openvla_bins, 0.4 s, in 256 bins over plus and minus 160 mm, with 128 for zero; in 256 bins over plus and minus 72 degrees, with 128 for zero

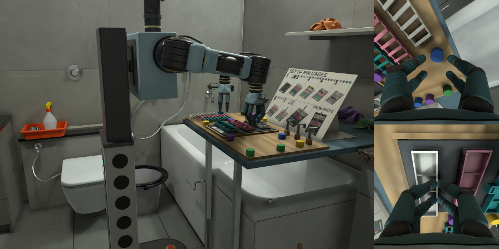R 304 -16 1359, -1 96 27, -94 9 -34, 0, tips 19 -5 130, 19 7 130, -19 6 131, -19 -5 130. L 199 -89 1604, 0 97 25, 18 -25 95, 39, tips 19 28 131, 19 -27 131, -19 -27 131, -19 28 131. Base. Camera 380, 0 -97 -26

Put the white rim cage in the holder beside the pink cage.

128 127 126 128 128 128 0 128 128 128 128 128 128 128 128 128 128 128 128 128 128 128 128 128 128 90 128 128 128 128 128 128 128 128 128 128 128 128 128 128 128
